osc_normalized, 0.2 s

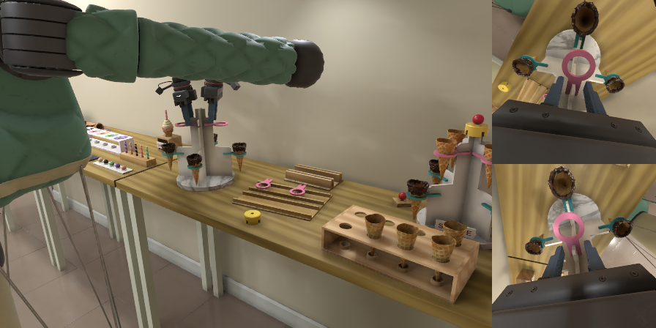R 701 114 250, -8 11 -99, -77 -64 0, 39. L 646 182 239, 9 -10 -99, 77 63 1, 39. Base. Camera -132 -1004 555, 62 71 -33, 74 -67 -4

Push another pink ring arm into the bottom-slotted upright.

[0.013, -0.055, 0.123, 0.006, -0.018, 0.134, 0.30, -0.001, -0.001, 0.002, 0.000, 0.000, 0.000, 0.30, 0.000, 0.000, 0.000]
